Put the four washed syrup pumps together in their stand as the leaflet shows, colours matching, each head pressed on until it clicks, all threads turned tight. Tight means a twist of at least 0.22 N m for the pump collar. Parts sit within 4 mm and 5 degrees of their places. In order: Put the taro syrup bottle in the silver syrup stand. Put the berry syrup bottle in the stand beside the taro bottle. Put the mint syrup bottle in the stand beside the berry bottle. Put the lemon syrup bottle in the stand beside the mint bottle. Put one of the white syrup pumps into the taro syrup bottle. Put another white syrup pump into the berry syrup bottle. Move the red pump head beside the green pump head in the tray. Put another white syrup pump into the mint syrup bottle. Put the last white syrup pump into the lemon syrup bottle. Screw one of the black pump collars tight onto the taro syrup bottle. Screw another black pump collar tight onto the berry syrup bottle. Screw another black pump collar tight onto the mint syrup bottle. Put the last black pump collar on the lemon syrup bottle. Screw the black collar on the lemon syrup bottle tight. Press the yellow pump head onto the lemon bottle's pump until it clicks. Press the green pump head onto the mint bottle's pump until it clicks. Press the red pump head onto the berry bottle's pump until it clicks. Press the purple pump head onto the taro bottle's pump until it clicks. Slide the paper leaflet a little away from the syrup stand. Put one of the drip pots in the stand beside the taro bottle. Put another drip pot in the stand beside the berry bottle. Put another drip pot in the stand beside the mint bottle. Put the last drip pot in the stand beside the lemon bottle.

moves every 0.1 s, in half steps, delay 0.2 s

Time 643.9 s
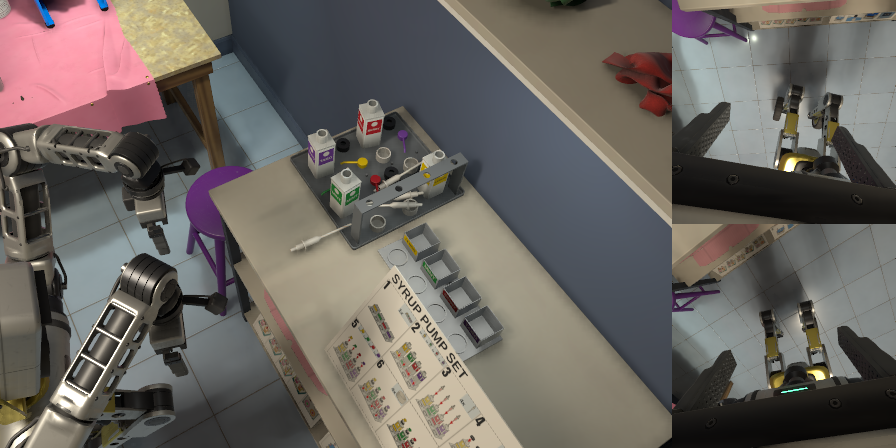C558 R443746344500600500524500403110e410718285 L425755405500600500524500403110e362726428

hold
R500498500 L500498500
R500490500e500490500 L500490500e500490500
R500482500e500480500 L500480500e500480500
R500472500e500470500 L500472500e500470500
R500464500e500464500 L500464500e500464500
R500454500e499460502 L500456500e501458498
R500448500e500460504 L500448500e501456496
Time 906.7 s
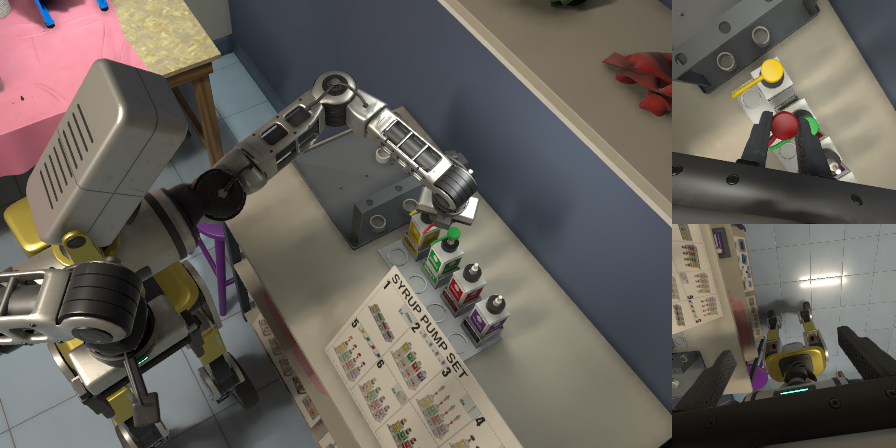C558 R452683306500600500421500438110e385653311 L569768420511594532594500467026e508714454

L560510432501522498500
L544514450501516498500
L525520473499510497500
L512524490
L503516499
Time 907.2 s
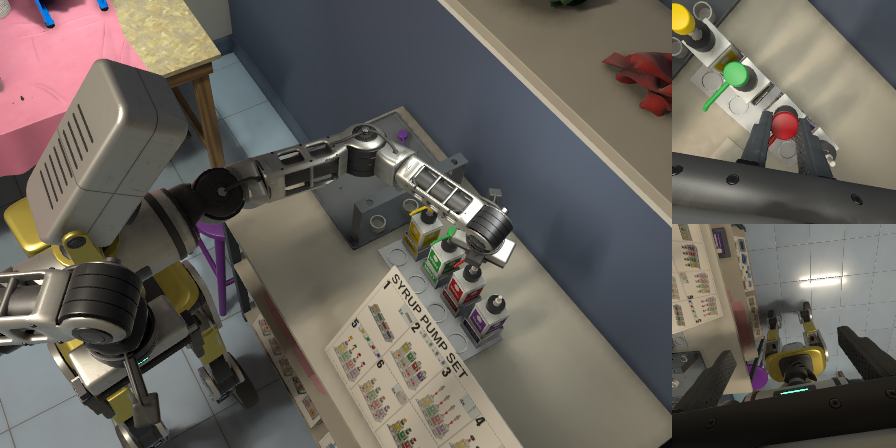C558 R452683306500600500421500438110e385653311 L584771401517594530586501449026e522728435

hold
hold
L500508500500502500500
L502516501500504500500
L501520503
L499518502500502500500
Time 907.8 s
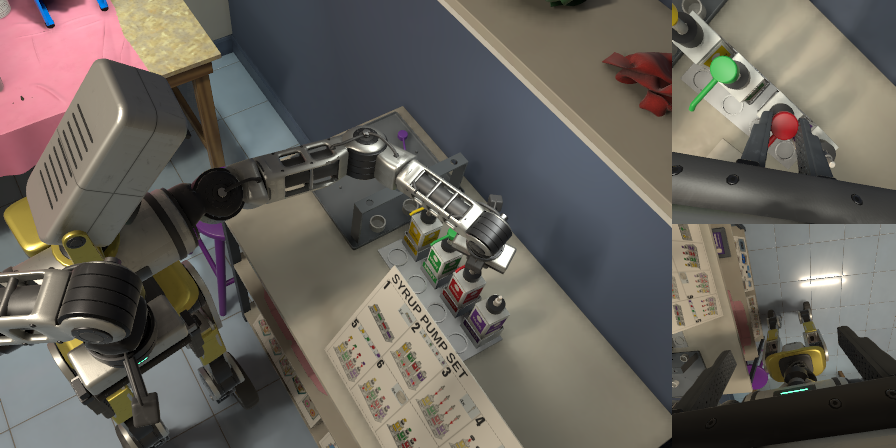C558 R452682306500600500421500438110e385653311 L585774401518594529585500448026e522729434

L500516500
L500518500
L500522500
L500524500
L500522500
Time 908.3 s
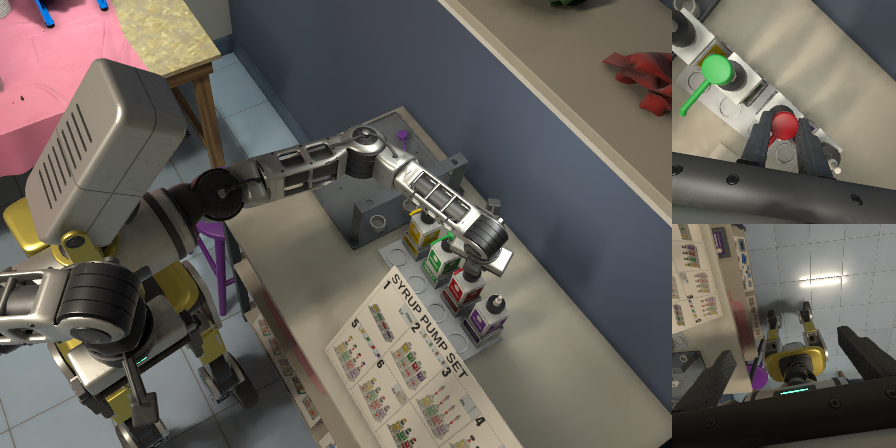C558 R452682306500600500421500438110e385653311 L585778401519594529585499447026e522729435

hold
L498506499
L498500499501500503500
L500498500
hold
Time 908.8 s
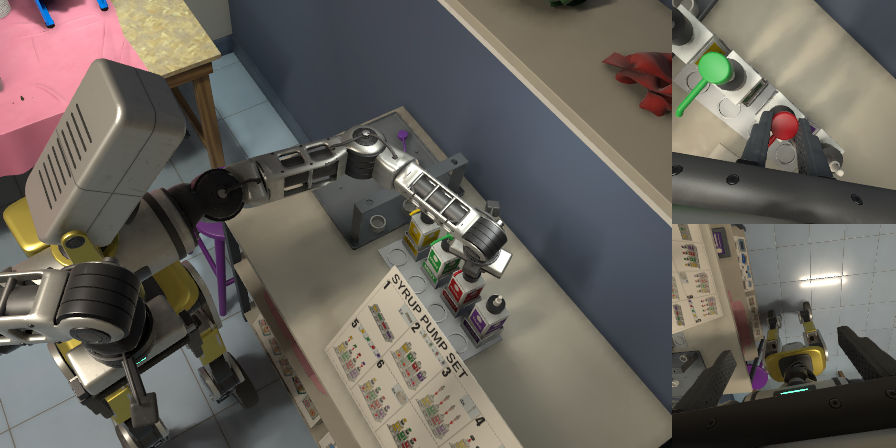C558 R452683306500600500421500438110e385653311 L585779401519594529584499446026e522730435

hold
hold
L500500500500500500516
hold
hold
hold
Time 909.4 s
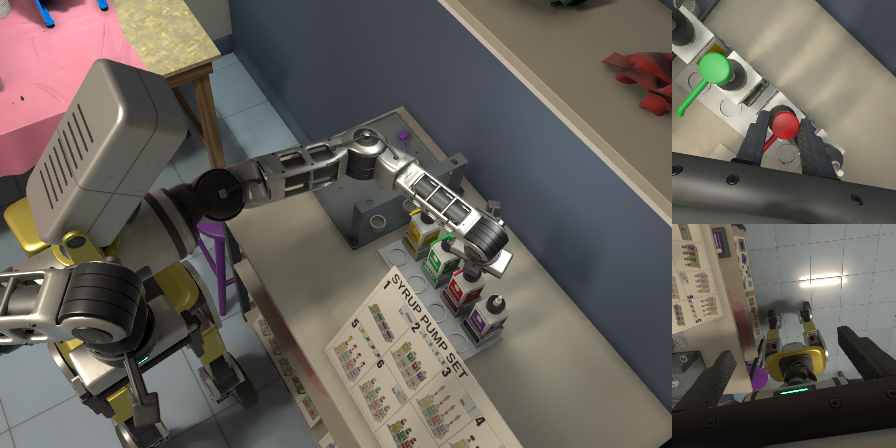C558 R452682306500600500421500438110e385653311 L585779401518594529584500447042e522730434

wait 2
L498498499
L497484494
L495472493
L492466498
L488466510499502497500
L483470534497504494500
